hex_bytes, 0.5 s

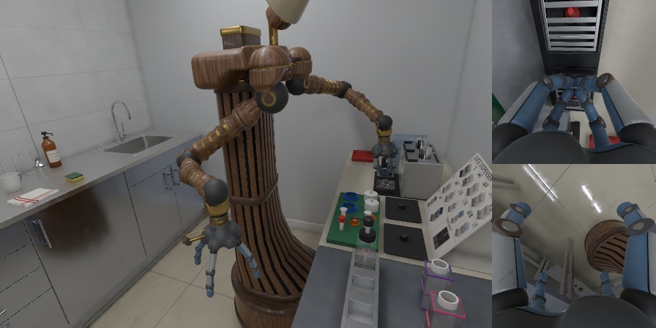R -125 638 723, 0 100 0, 37 0 93, 195, tips 0 -110 179, 109 0 179, 0 109 179, -109 0 179. L 718 647 1384, 9 100 -3, -94 8 -33, 11, tips 0 15 177, 15 1 177, -1 -16 177, -16 -1 177. Base. Camera 695, -3 36 93, 100 9 0

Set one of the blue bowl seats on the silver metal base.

8008008008008008000008008008008008008008008008008008008008668BE6797DF7FF97ABC880091481591A7F18128086FC8126F3801813800800800
